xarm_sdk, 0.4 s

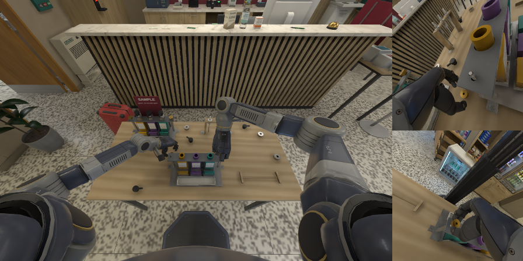R 403 -125 161, 0 0 -100, -100 9 0, 15, tips 16 30 124, 24 59 125, 6 61 126, -10 43 56, -22 42 51. L 482 149 42, 0 0 -100, -71 71 0, 44, tips 15 -17 124, 24 -76 125, 6 -76 125, -10 -40 66, -21 -39 59. Base. Head 0 52. Camera 109 1 724, 61 0 -79, 0 -100 0
right.set_servo_cartesian([402.9, -124.8, 161.3, 179.8, -0.1, -95.0])
right.set_gripper_position(135)
right.move_thumb(15.5, 29.7, 124.4)
right.move_index(24.0, 58.8, 125.0)
right.move_middle(6.0, 61.0, 125.6)
right.move_ring(-9.7, 43.2, 55.7)
right.move_little(-21.8, 41.8, 51.2)
left.set_servo_cartesian([481.7, 149.5, 41.6, -180.0, 0.0, -135.0])
left.set_gripper_position(388)
left.move_thumb(15.3, -17.3, 124.5)
left.move_index(24.2, -76.0, 125.2)
left.move_middle(6.1, -76.2, 125.5)
left.move_ring(-9.7, -40.3, 66.4)
left.move_little(-21.4, -39.3, 59.4)
base.move(0.0, 0.0, 0.0)
head.move(0.1, 52.0)

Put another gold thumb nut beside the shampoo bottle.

right.set_servo_cartesian([404.5, -125.9, 151.5, 180.2, -0.1, -95.0])
right.set_gripper_position(6)
right.move_thumb(17.4, 51.8, 117.3)
right.move_index(22.1, 49.4, 121.4)
right.move_middle(5.5, 49.1, 120.5)
right.move_ring(-9.8, 43.4, 55.5)
right.move_little(-21.5, 41.8, 51.2)
left.set_servo_cartesian([481.7, 149.4, 41.5, -180.0, 0.0, -135.0])
left.set_gripper_position(390)
left.move_thumb(15.4, -17.1, 124.5)
left.move_middle(6.0, -76.3, 125.5)
left.move_ring(-9.7, -40.5, 65.7)
left.move_little(-21.3, -39.3, 59.6)
base.move(0.0, 0.1, 0.0)
